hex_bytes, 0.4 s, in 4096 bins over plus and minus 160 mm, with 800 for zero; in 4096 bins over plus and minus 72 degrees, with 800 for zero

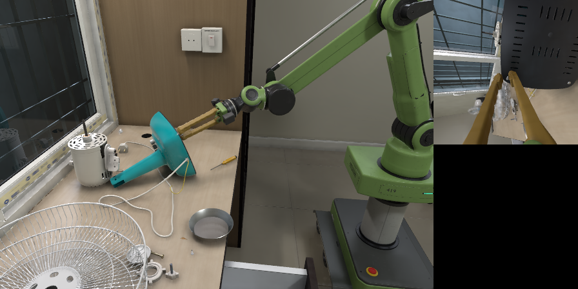R -110 424 902, -87 31 -39, 13 90 42, 15. Camera 606, 0 46 89, 100 0 0

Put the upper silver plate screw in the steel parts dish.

80982F7FB8037FDA2CD6D
